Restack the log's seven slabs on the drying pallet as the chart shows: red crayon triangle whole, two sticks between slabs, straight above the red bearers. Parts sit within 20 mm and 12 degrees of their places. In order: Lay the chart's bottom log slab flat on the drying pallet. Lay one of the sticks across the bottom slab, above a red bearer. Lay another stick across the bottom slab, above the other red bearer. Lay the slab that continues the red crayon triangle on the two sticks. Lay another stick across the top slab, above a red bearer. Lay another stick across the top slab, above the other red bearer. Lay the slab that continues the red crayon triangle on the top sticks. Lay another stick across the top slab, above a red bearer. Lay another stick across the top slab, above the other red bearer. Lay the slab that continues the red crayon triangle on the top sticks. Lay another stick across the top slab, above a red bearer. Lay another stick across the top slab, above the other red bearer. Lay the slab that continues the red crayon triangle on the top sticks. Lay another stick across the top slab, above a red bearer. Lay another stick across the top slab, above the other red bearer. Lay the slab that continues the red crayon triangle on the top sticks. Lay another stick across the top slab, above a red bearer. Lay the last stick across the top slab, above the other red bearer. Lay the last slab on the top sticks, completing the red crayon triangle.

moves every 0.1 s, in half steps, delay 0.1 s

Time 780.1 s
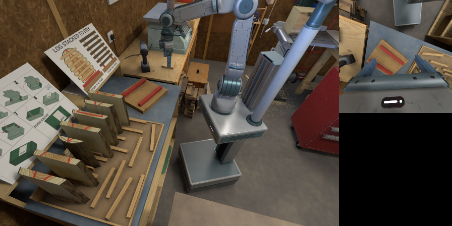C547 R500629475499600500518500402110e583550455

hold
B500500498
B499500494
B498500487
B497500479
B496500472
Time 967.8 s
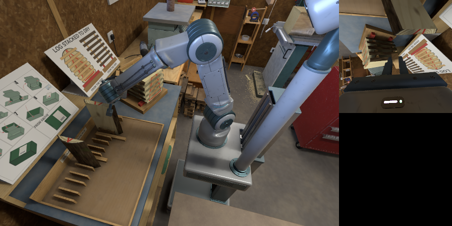C547 R437634414482564575402479495017e524552365

R543504606498538489500
R543506606497536490500
R546508605494536491500
R545512603494536491500
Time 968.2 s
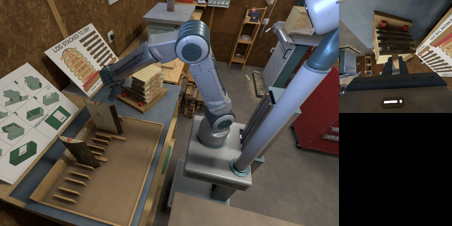C547 R447636437508567574404486522017e517555371

R542516600495536489500
R539520594495536489500
R533526582492532490500
R527530566493528493500
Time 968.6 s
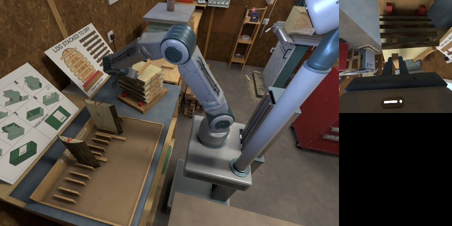C547 R455640456531569565412495547017e506561379

R519528545495522494500
R512522528496514495500
R506510512
R502502504500502500500
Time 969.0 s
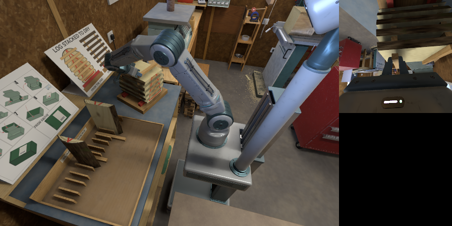C547 R458645463541570559418500557017e500566383

hold
hold
R499510494
R499518492
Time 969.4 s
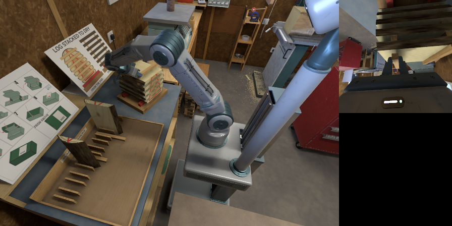C547 R458645463541570559418500557017e500566383

R497518493
R500512497498502499517
hold
R500502500500500500500
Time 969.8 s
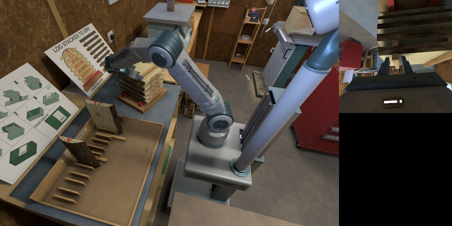C547 R458648462542570558419500558034e498567383

R500500500
R500494500
R500474500
R498454499498498499516
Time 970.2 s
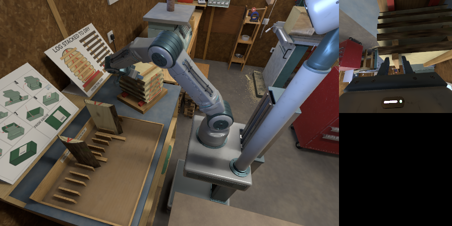C547 R458646462541570559418500558034e499566383

R491454491492488497500
R481466482486476495500
R472478473482470495500
R467486470480468493500
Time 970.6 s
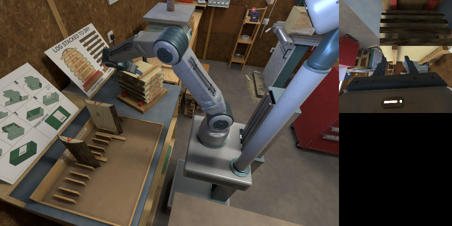C547 R455638459535574558411507545050e504562383

R467490467480468493500
R467492467480468493500
R466494464482468495500
R465496463482466495500
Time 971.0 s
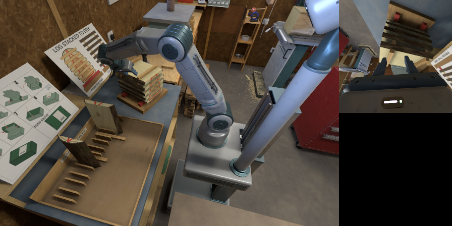C547 R447637452525580554404516521050e507560383

R465496463482466495500
R466496461480468493500
R466498461480468493500
R465498463482466495500
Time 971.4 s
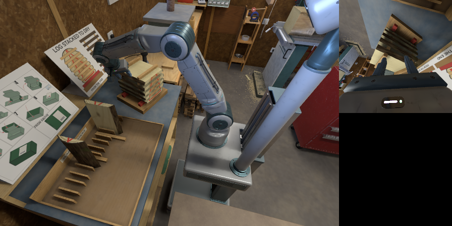C547 R440636443516586548403522494050e508560384

R468500463482466495500
R469500461482466495500
R466500461481466496500
R466500461481466496500
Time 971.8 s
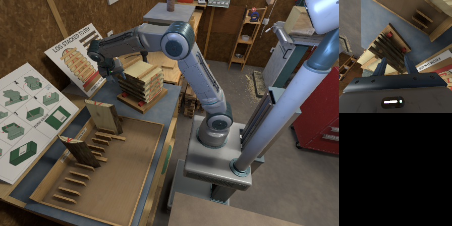C547 R433636435509592539409523466050e508560385

R469502461483468496500
R470504459483466496500
R468502458483466496500
R468502458482466497500
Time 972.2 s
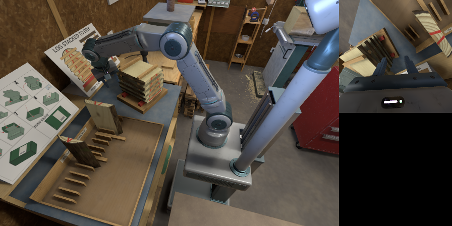C547 R426636426503596529421520442050e507561387

R470504459482466497500
R470506459483466496500
R470506459483466496500
R470508459482464497500
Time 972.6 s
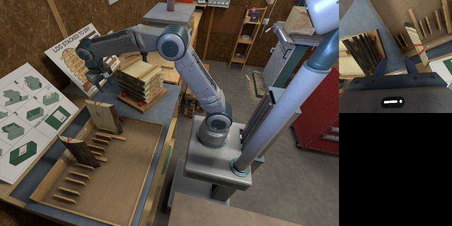C547 R419637418500598517439514422050e504564389

R471510458484464499500
R471510458485466497500
R471514458485466497500
R474518460485468497500
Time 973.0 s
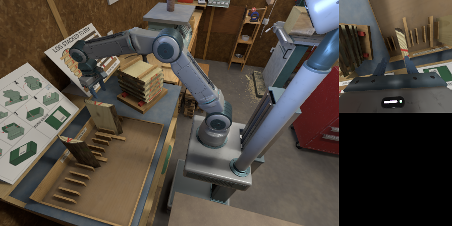C547 R413640409499600506462505408050e499568391

R480518466490474498500
R486514475493482500500
R492508487496490499500
hold
